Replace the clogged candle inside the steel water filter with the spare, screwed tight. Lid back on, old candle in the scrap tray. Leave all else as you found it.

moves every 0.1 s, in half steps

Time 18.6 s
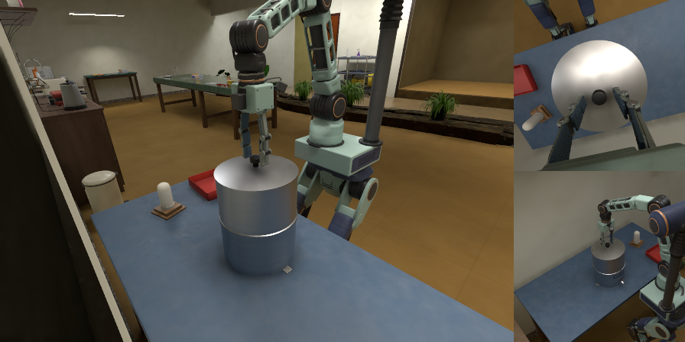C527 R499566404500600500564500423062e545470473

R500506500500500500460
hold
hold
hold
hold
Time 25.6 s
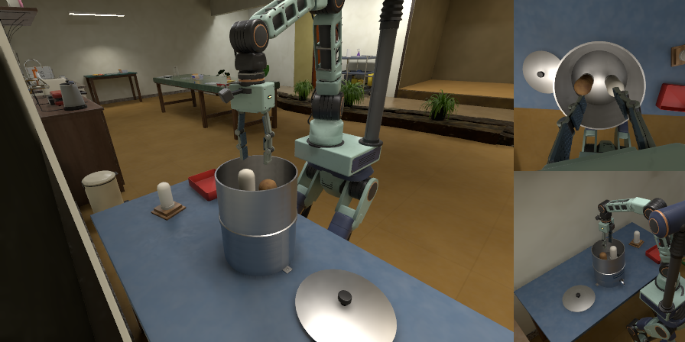C527 R499566404500600500413500549062e553470468

hold
R514508482500494500500
R528516467500488500500
R537528459500484500500
R536538462500486500500
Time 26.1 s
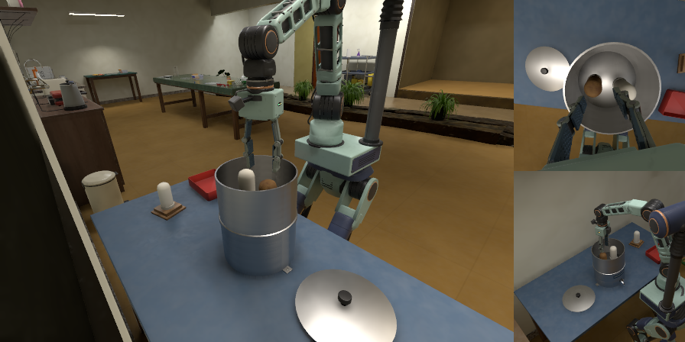C527 R505570397500600500409500542062e553471464

R522552475500492500500
R510562489500496500500
R501564498
R499560502
R499548502
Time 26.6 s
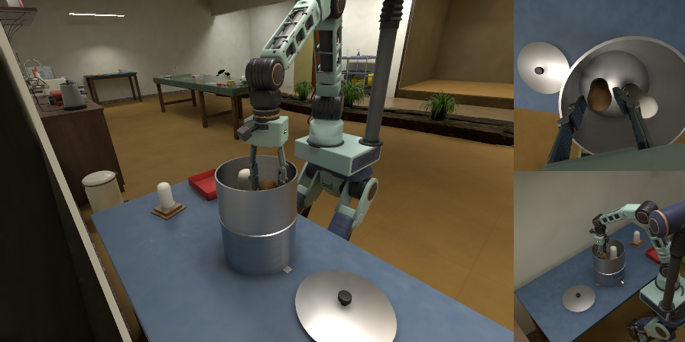C527 R507586395500600500408500539062e551474458

R501534503500500500477
R500518500
R500508500
hold
hold
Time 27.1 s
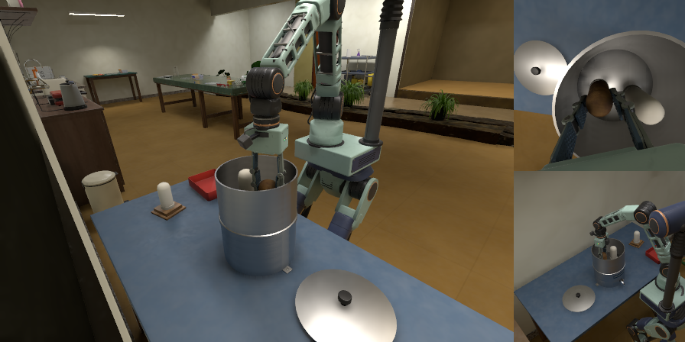C527 R507589395500600500408500539049e550475456

R500502500500452500500
R501500498498404499500
R501500498498384499500
R501500498499382497500
R501500498499386497500e476498515
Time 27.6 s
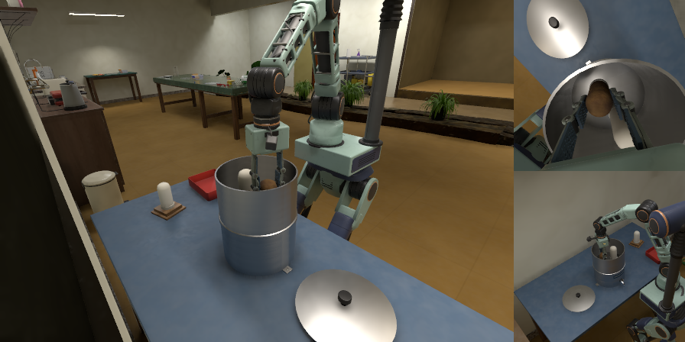C527 R506589395499600500411499454048e548475458

R503500499499386497500
R503500499499384497500
R503500499502384496500
R503500499502384496500
R503500499502386496500
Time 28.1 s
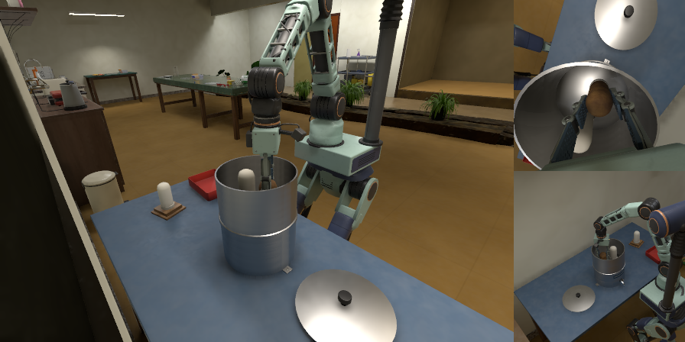C527 R506589395499600499498499400048e543475461

R503500499502384496500
R504500500502386496500
R504500502503386499500
R504500502503384499500
R504500502503384499500
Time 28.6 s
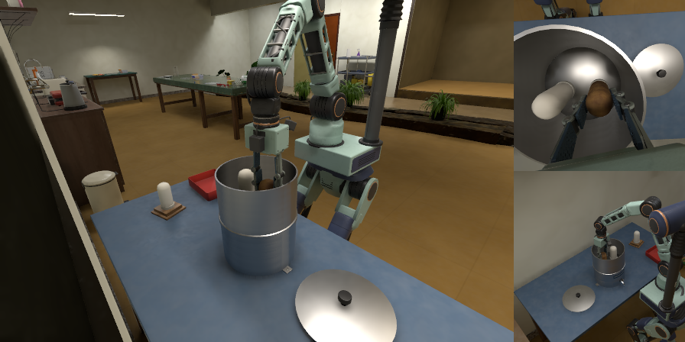C527 R506589395500600499587500450048e538475464

R504500502503384499500
R504500502503384499500
R504502502503384499500
R504502502502386501500e471508512
R502502501500386500500
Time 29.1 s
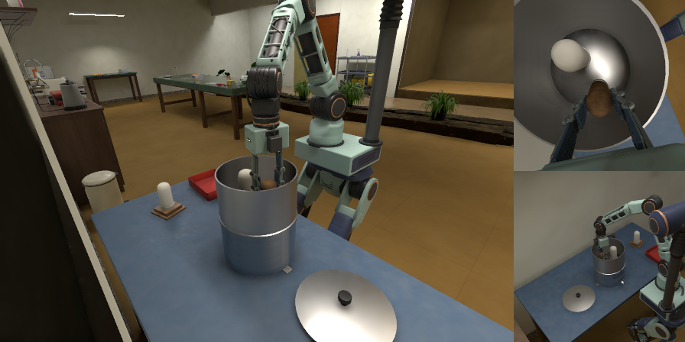C527 R507589395500600500585500553048e532476467

R502502501500386500500
R502502501500386500500
R502502501501386498500
R502502501501386498500
R502502501501384498500
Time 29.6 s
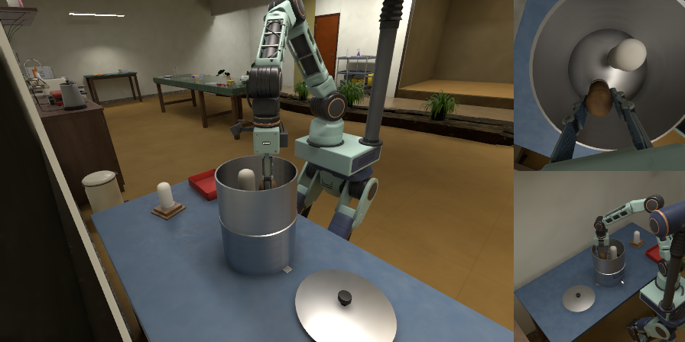C527 R507589395499600500494500600048e525479471

R502502501501386498500
R502502501501386498500
R500502500501386498500
R500502500501384498500
R503502499501392498500
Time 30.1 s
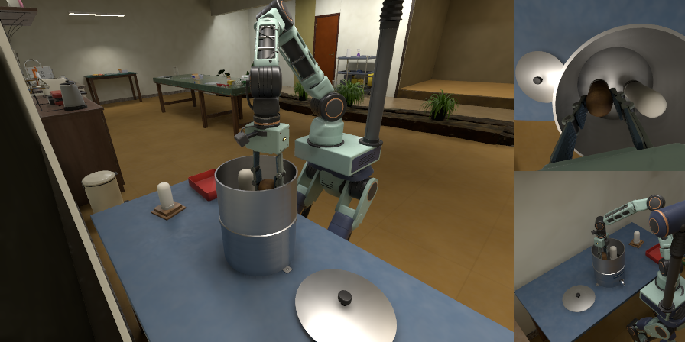C527 R506589395499600500410499544048e516483475

R503502499501434498500
R503502499501474498500
hold
hold
R503502499501502498513
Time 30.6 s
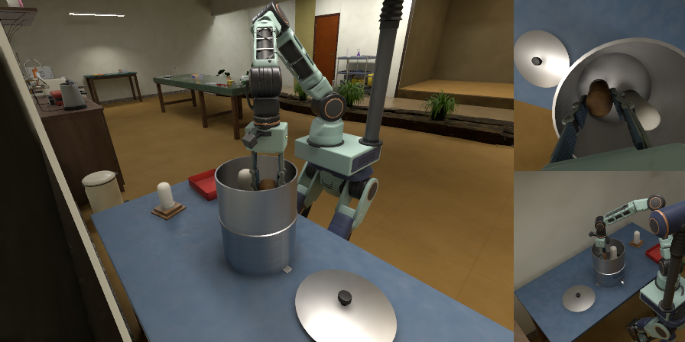C527 R506589395499600500403499524048e513485476

hold
hold
hold
R499500502500508500500
R500500500500550500500
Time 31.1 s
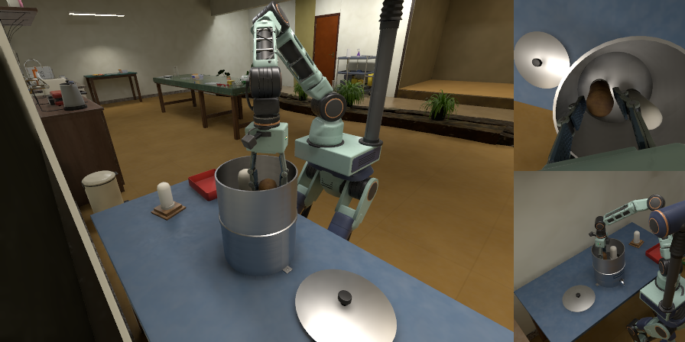C527 R507589395500600500404500527062e513485476

R500500500500596500500
R498498499500616500500
R500500500502620501500
R500500500502620501500
R500500500500620500500
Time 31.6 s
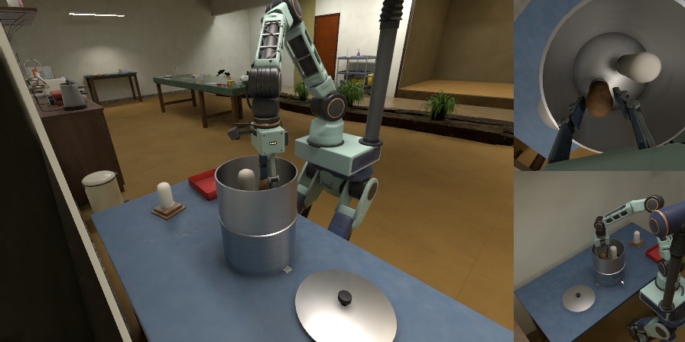C527 R507589395500600500483500599062e523480471

R499498502499620502500
R499500502502620501500
R501500498502620501500
R499500497502620501500
R500500500500620500500e521494491
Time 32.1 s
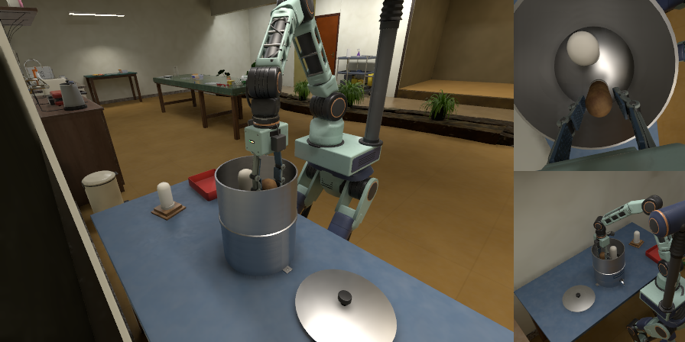C527 R507589395500600500582500558062e531477467

R499500502500620500500
R499500502502620501500
R501500498502620501500
R500500500501620503500
R499500502501622503500
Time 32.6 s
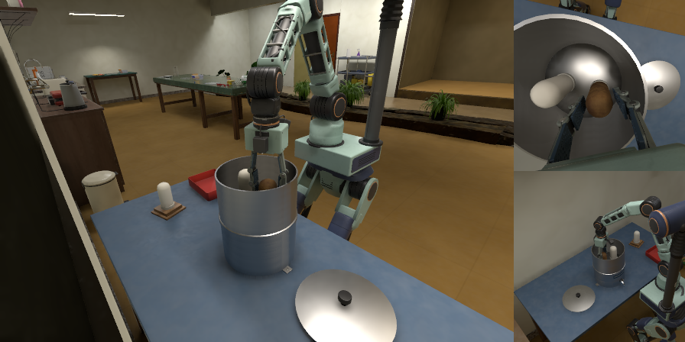C527 R507589395500600500588500452062e537475464

R500500500500622500500
R500500500500620500500
R500500500500618500500
R500500500501618503500
R500500500502620501500
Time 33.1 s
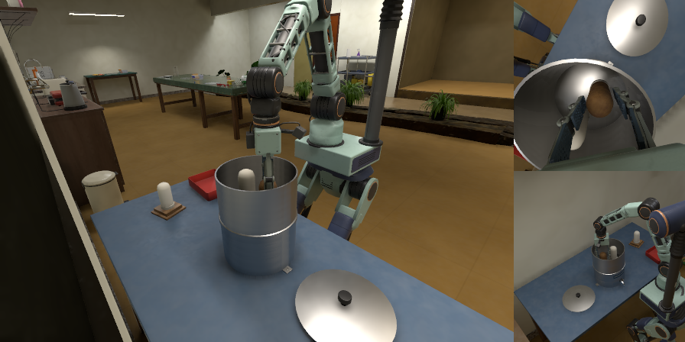C527 R507589395500600500495500400062e542475461

R500500500500618500500
R500500500499620502500e512498495
R500500500501622503500
R500498500500620500500
R500500500500620500500
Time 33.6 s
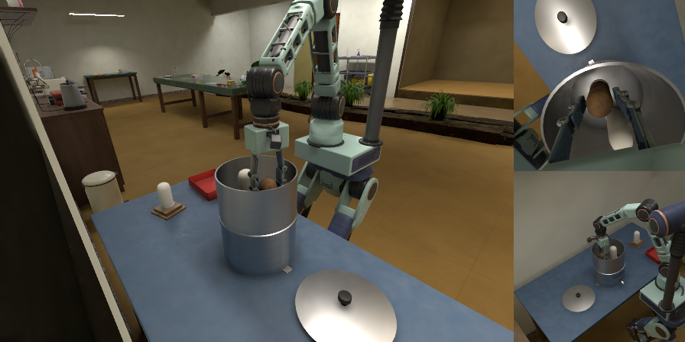C527 R507589395500600500408500462062e546475459

R500500500499620502500
R500500500501612503477
R500498500502570501500
R500500500500524500500
hold
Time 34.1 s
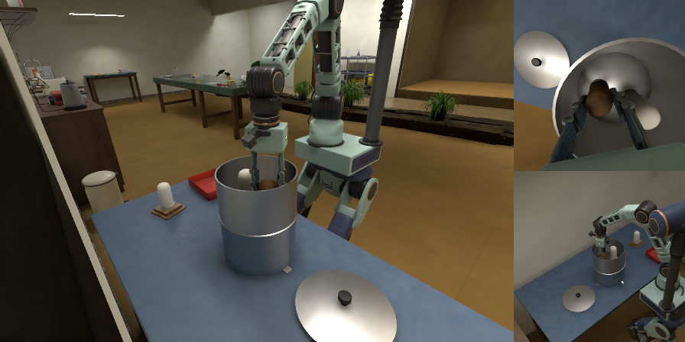C527 R507589395500600500403500526049e550475457

hold
hold
R500502500500492500500
R500502500500450500500
R500502500501404498500
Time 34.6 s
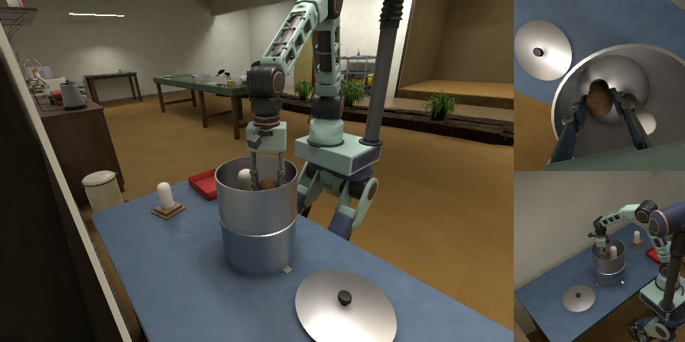C527 R507589395500600500400500501048e549475457

R500502500501384498500
R502502501501378498500
R502502501501376498500
R502502501501378498500
R502502501501378498500
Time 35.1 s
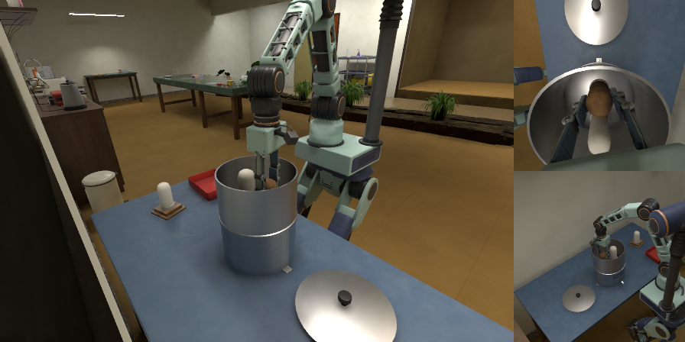C527 R506589395499600499455499411048e545474460

R502502501501380498500
R502502501502378496500
R502502501502378496500
R502502501503378499500
R502502501503380499500
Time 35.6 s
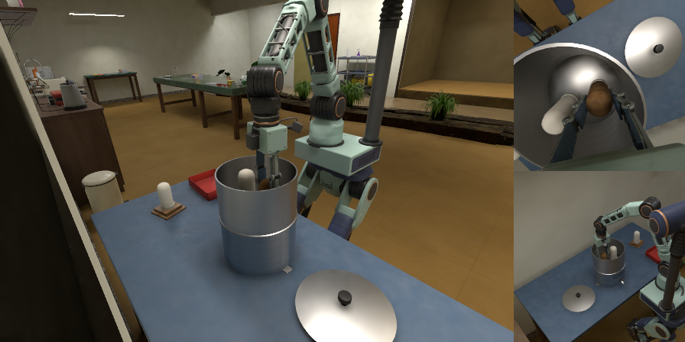C527 R506589395500600499562499421048e541475463

R501502503503380499500e474506511
R501502503503380499500
R501502503503378499500
R501500503503378499500
R501500503500378500500
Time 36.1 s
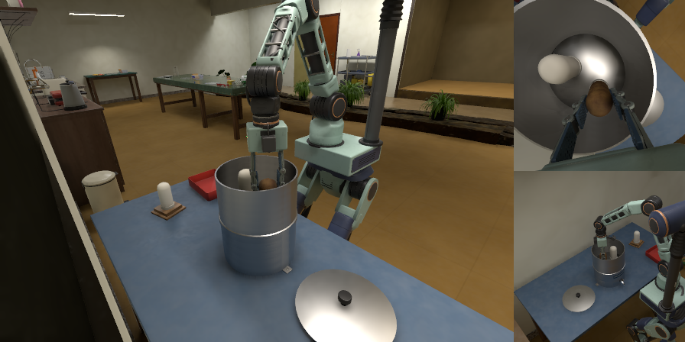C527 R506589395500600500598500522048e535476466

R501498503500380500500
R501498503500380500500
R501496503500380500500
R499496502500380500500
R499494502500380500500
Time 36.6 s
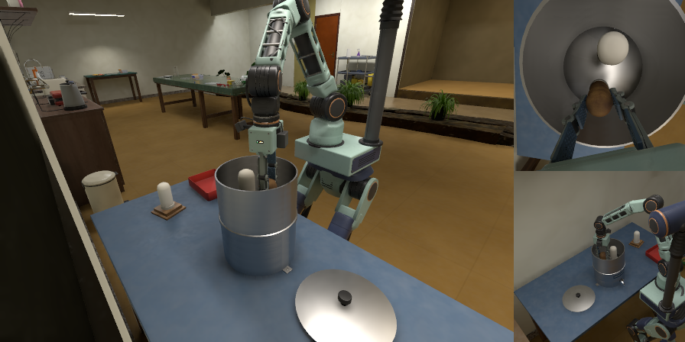C527 R507588395500600500523500597048e528477469

R499494502501378498500e463514519
R499494502501382498500
R499494502501380498500
R499494502500378500500
R499494502498380499500
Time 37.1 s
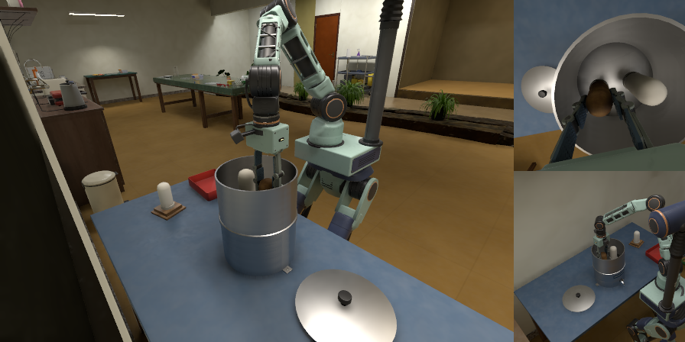C527 R506588395500600500422500563048e519482474

R500494500499388497500e451528520
R500494500501430498500
R500494500499474497500
hold
hold
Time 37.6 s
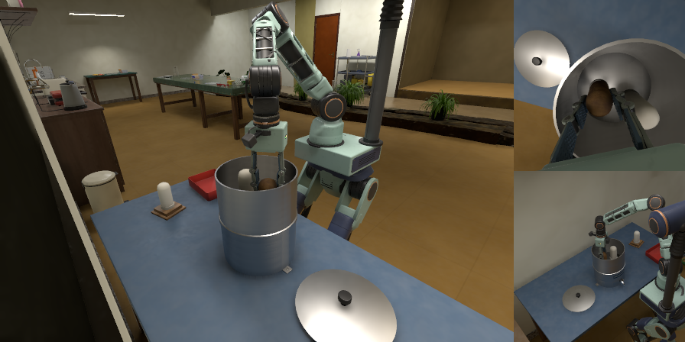C527 R506588395499600500403499525048e512486476

R500494500498500499513
hold
hold
hold
R502502501501508498500
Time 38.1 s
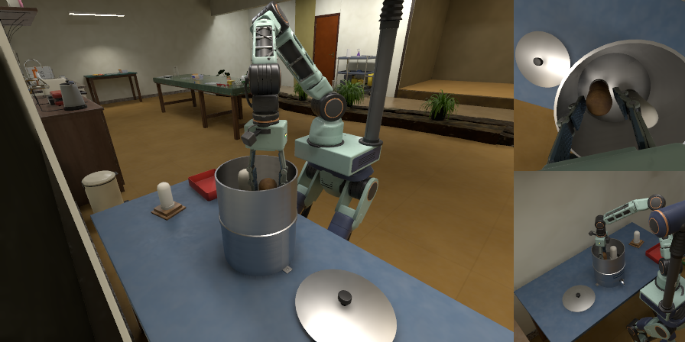C527 R506587395500600500403500525062e513485477

R502500501501550498500
R500500500500596500500e528482490
R500500500502616501500
R502502501502620501500
R500500500502620501500
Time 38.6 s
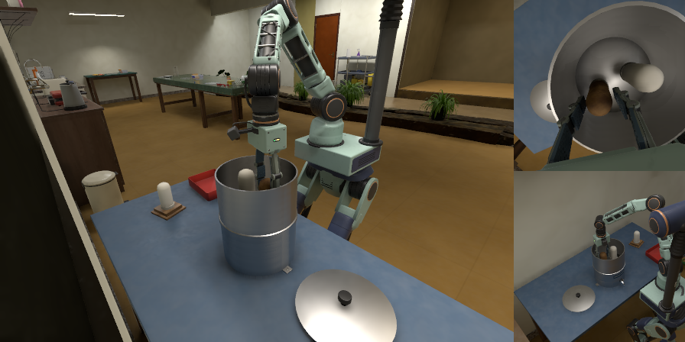C527 R506588395500600500451500587062e520481473

R500500500501620503500
R500500500499620502500
R500500500500622500500
R500500500500622500500
R500500500502618501500
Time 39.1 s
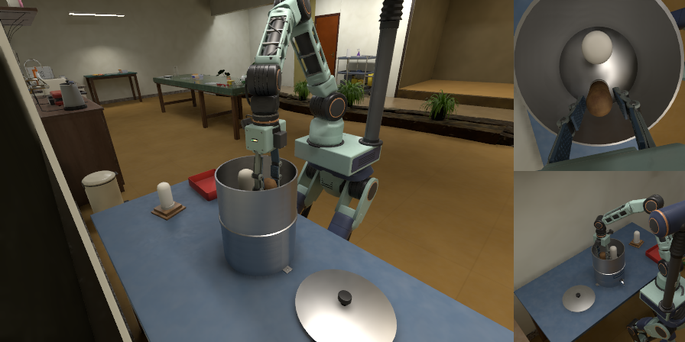C527 R507588395500600500567500575062e529477469

R502500501502620501500
R500500500500620500500
R500502500500620500500
R500502500502620501500
R500500500502618501500
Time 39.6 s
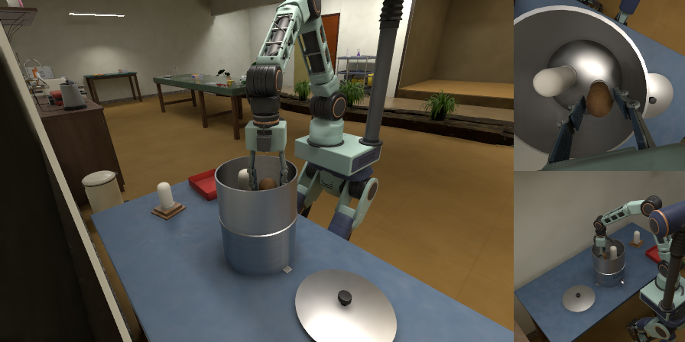C527 R507588395500600500596500472062e536475465

R500500500502620501500
R500500500500620500500e513498493
R500500500499622502500
R499500502501620503500
R500500500502620501500
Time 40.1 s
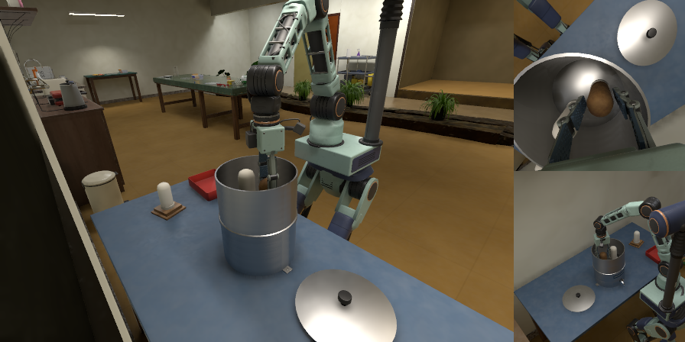C527 R507588395500600500517500401062e541475463

R501502498500622500500
R500502500499620502500
R500500500499620502500
R500500500500620500500
R500500500500620500500
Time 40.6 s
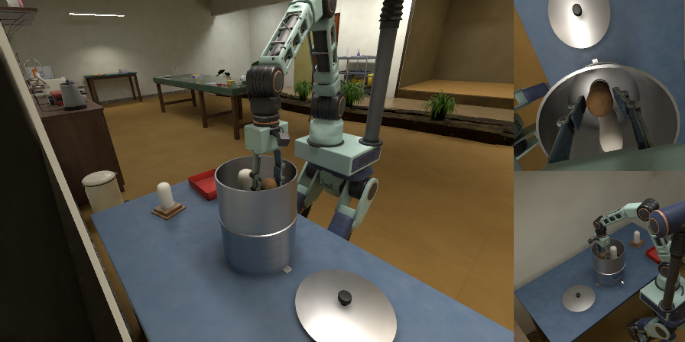C527 R507588395500600500418500442062e545474460

R500500500502620501500
R500500500502620501500
R500502500499612502477
R500502500499570502500
hold
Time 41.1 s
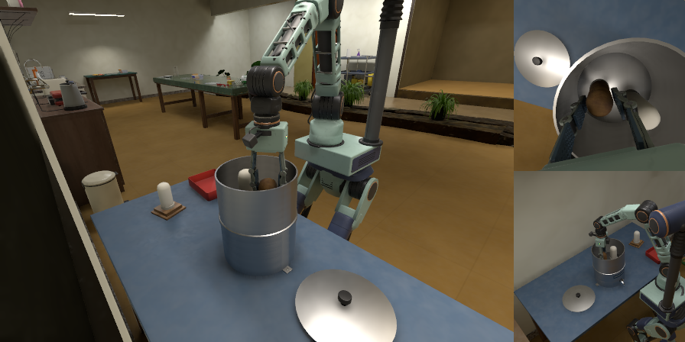C527 R507589395500600500403500526050e550474457

hold
hold
R500500500500500500500
R500500500500492500500
R500500500500450500500
